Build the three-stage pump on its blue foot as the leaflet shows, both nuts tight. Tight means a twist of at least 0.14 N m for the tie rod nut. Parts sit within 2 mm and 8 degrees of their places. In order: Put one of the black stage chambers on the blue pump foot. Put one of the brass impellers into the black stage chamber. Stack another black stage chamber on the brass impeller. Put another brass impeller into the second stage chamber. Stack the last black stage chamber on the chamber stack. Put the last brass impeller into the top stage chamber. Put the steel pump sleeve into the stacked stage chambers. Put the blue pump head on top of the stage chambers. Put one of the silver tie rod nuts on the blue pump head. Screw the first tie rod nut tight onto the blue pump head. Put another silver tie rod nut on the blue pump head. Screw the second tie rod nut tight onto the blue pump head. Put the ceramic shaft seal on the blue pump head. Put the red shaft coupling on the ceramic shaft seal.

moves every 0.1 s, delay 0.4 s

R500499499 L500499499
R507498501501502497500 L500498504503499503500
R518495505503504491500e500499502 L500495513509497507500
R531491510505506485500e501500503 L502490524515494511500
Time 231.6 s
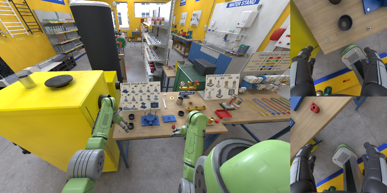C538 R566661336498599510583507444126t518426647i518574647m482574647r482426647e544628261 L451661360510599505594492466126t518574647i518426647m482426647r482574647e448602280 E480538

R541487514508509480500 L505485533520493514500
R549479519511511475500 L509476541527492514500
R554469525515511471500 L514463547534491513500
R553459529519511470500 L519452547538491510500
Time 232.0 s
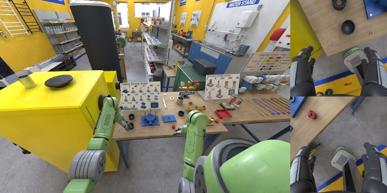C538 R570660337504599512581503442126t518426647i518574647m482574647r482426647e545628262 L451660363505599510595499467126t518574647i518426647m482426647r482574647e449603279 E480538

R548450531523510471500 L522444543540493506500
R540443532526507472500 L523437536541496502500
R531437533527504473500 L523432529541499498500
R520432533528500475500 L522429521540502495500
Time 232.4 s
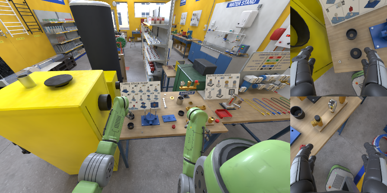C538 R594649348545586525568486428126t518426647i518574647m482574647r482426647e545630266 L455646385480584550595530488126t518574647i518426647m482426647r482574647e456608278 E480538

R511429532530497477500 L520427515539504494500
R501428530530494478500 L516424507538507493500
R491428529530491480500 L512422500537510492500
R480429527529487481500 L506423491536514492500
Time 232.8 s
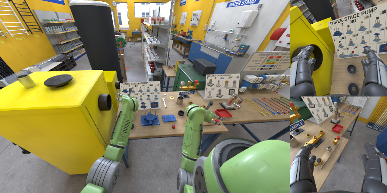C538 R610627361572555542556490418126t518426647i518574647m482574647r482426647e547634271 L463622400474549583594533510126t518574647i518426647m482426647r482574647e462614275 E480538

R471431525528484482500 L500425484536517493500
R473447517522485486500 L497442482528515496500
R481470508512490492500e501503502 L495467485516510499500e489494494
R489485503506494495500 L495484490508507501500
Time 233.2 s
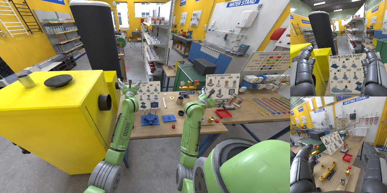C538 R610592377577503564563509423126t518426647i518574647m482574647r482426647e547636277 L471584404488494599598513513126t518574647i518426647m482426647r482574647e463618273 E480538

R491489501505495497500 L496489491505506501500
R492490501504496497500 L494490492505505501500
R491490501504496497500 L494489492505505500500
R490490502504496497500 L494489490505505500500
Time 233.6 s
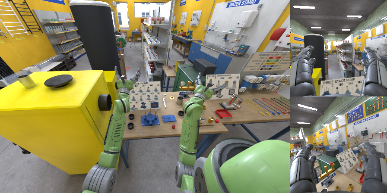C538 R601574384563474573577515438126t518426647i518574647m482574647r482426647e548638280 L471564398504463593600506498126t518574647i518426647m482426647r482574647e458620271 E480538

R490490502504496497500 L495490489505506501500
R491490502503496498500 L495490491504505501500
R492490501503496498500 L496490492504505501500
R492489501504496497500 L496490491504505501500
